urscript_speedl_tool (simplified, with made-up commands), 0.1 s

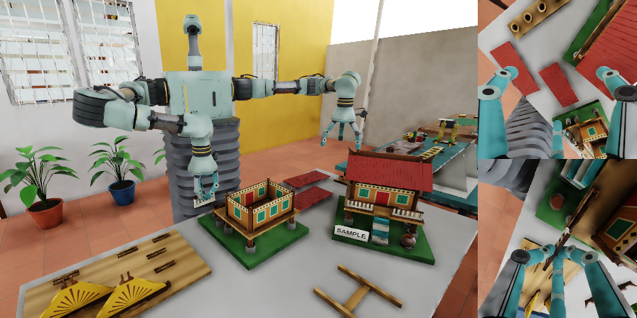R -124 380 716, 0 100 1, 61 1 -79, 2, tips 0 -12 147, 6 5 145, -6 5 145. L 424 268 958, 0 100 0, 61 0 -79, 134, tips 0 75 147, 65 -38 147, -65 -37 147. Base. Camera 530, -1 33 94, 100 2 0

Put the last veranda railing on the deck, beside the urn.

right: speedl(in_tool([0.161, 0.028, -0.020, -0.01, 0.02, 0.04]), a=5)
right: rq_move(255)
right: set_thumb([0.000, 0.000, 0.000])
right: set_index([0.000, 0.000, 0.000])
right: set_middle([0.000, 0.000, 0.000])
left: speedl(in_tool([0.000, 0.000, 0.000, 0.00, 0.00, 0.00]), a=5)
left: rq_move(14)
left: set_thumb([0.000, 0.000, 0.000])
left: set_index([0.000, 0.000, 0.000])
left: set_middle([0.000, 0.000, 0.000])
set_base([0.000, 0.000, 0.00])
